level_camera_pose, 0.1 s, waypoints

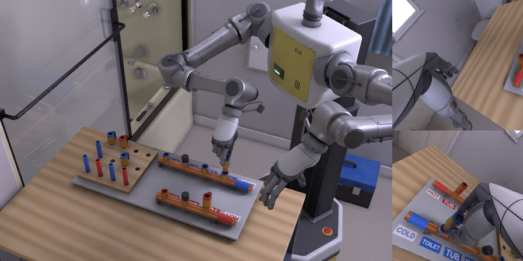R 98 1088 1148, 0 100 0, -45 0 -89, 18, tips 15 27 134, 16 73 135, 7 49 68, -11 47 60. L 228 927 855, 0 100 0, 86 0 52, 104, tips 9 10 133, 25 -112 135, 6 -113 135, -11 -113 131. Base. Camera 1230, 0 64 76, 100 0 0
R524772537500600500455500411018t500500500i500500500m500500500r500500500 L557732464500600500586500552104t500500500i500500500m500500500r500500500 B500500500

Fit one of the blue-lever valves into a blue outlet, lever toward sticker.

R524773538501600498455498411003t502541483i508460481
